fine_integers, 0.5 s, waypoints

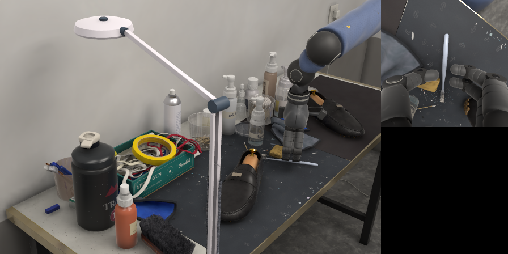R 587 -457 778, -1 0 -100, 29 96 0, 22, tips 0 -23 159, 15 21 160, -15 21 160. Camera 1010 764 1493, -9 -89 -45, -100 8 3
58720,-45681,77820,-4575,-30996,-1,2186,0,-2310,15855,1517,2120,15987,-1517,2133,15998

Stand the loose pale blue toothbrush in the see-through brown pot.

58664,-45817,74817,-4722,-31050,-17,2210,0,-2302,15864,1517,2150,16002,-1517,2164,16013
